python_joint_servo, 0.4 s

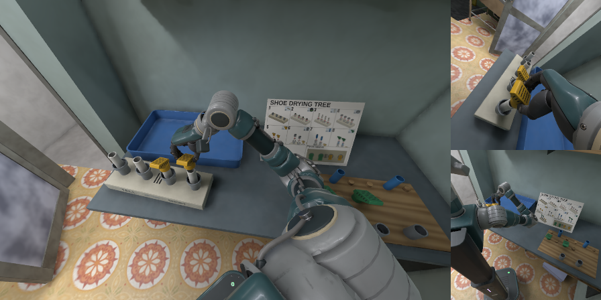R joints 27 44 -10 128 64 -91 3, 457 -152 1064, 4 5 -100, 76 65 6, 30, tips 15 24 124, 24 69 125, 7 69 125, -10 43 56, -22 41 51. Torso joints 756. Base. Head -37 48. Camera 116 -51 1476, 53 -40 -75, -60 -80 0
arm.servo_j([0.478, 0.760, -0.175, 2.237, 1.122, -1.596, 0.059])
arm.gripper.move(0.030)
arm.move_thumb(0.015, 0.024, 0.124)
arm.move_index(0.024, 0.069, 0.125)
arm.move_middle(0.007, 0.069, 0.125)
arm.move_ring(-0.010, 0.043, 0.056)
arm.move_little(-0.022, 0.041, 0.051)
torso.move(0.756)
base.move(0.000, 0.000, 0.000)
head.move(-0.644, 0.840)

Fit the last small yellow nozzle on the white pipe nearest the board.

arm.servo_j([0.453, 0.758, -0.177, 2.239, 1.106, -1.577, 0.051])
arm.gripper.move(0.016)
arm.move_thumb(0.018, 0.052, 0.115)
arm.move_index(0.022, 0.055, 0.121)
arm.move_middle(0.006, 0.056, 0.120)
arm.move_ring(-0.010, 0.042, 0.056)
arm.move_little(-0.021, 0.041, 0.051)
